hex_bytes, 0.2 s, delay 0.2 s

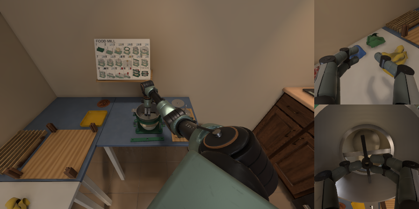R -64 630 645, -1 100 0, -7 0 -100, 14, tips 0 -17 129, 12 14 130, -12 14 130. L -583 532 -58, -91 34 23, 36 39 85, 32, tips 0 25 145, 12 -24 147, -12 -24 147. Base. Head -48 40. Camera 776, 0 64 76, 100 0 0

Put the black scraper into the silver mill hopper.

80B80883F7F77FC7F6FFF800800800800800800800800800800800800800800800BD7800800800800800800800800800800800800800800
